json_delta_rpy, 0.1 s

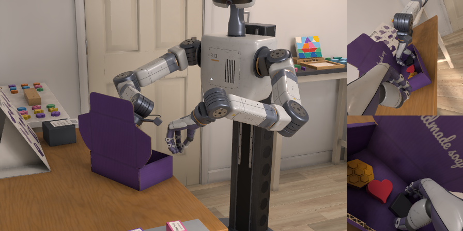R 660 -48 839, 1 -10 -100, 100 3 0, 63, tips 16 13 126, 20 88 127, 4 95 126, -13 95 122, -27 95 107. L 627 202 952, 3 -17 -98, -15 97 -17, 0, tips 14 -43 122, 22 -52 126, 4 -50 125, -13 -51 122, -27 -53 110. Base. Camera 1713 1162 1493, -71 -64 -28, -67 74 0

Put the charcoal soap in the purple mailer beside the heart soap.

{"right": {"grip": 0.61, "thumb": {"thumb_x": 0.0, "thumb_y": 3.4, "thumb_z": -0.1}, "index": {"index_x": 0.0, "index_y": -2.2, "index_z": -0.3}, "middle": {"middle_x": 0.0, "middle_y": -2.4, "middle_z": 0.0}}}
